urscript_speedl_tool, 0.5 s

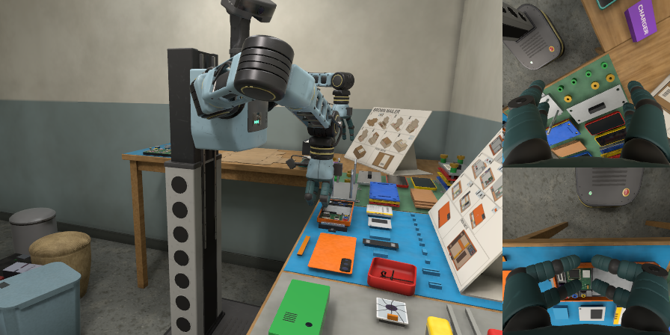R 181 290 850, 0 100 0, 34 0 94, 12, tips 19 -14 109, 19 14 109, -19 14 109, -19 -14 109. L 349 167 1344, 0 100 0, 76 0 65, 112, tips 19 66 131, 19 -66 131, -19 -66 131, -19 66 131. Base. Camera 321, 0 21 98, 100 -1 0

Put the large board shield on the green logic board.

speedl(in_tool([-0.019, -0.142, -0.110, 0.00, 0.00, 0.62]), a=5) # right
rq_move(0) # right
set_thumb([0.000, -0.094, 0.044]) # right
set_index([0.000, 0.094, 0.044]) # right
set_middle([0.000, 0.094, 0.044]) # right
set_ring([0.000, -0.095, 0.044]) # right
speedl(in_tool([0.000, 0.000, 0.000, 0.00, 0.00, 0.00]), a=5) # left
rq_move(0) # left
set_thumb([0.000, 0.000, 0.000]) # left
set_index([0.000, 0.000, 0.000]) # left
set_middle([0.000, 0.000, 0.000]) # left
set_ring([0.000, 0.000, 0.000]) # left
set_base([0.000, 0.000, 0.000])
